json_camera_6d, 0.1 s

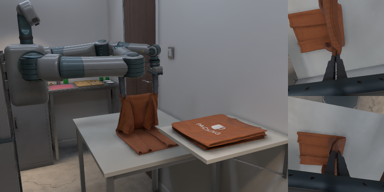R -128 -6 1529, 5 95 31, -41 -26 87, 7. L 74 -28 1615, 5 95 31, -41 -26 87, 5. Base. Camera 1411, -1 -97 -23
{"right": {"position": [-0.128, -0.006, 1.529], "rotation": [-0.909, 0.173, -0.379, -0.413, -0.259, 0.873], "gripper": 0.007}, "left": {"position": [0.074, -0.028, 1.615], "rotation": [-0.910, 0.170, -0.379, -0.412, -0.260, 0.873], "gripper": 0.005}, "base": [0.000, 0.000, 0.000]}

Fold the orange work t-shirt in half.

{"right": {"position": [-0.132, -0.009, 1.537], "rotation": [-0.908, 0.174, -0.380, -0.414, -0.250, 0.875], "gripper": 0.006}, "left": {"position": [0.070, -0.031, 1.624], "rotation": [-0.909, 0.171, -0.380, -0.413, -0.249, 0.876], "gripper": 0.000}, "base": [0.000, 0.000, -0.001]}
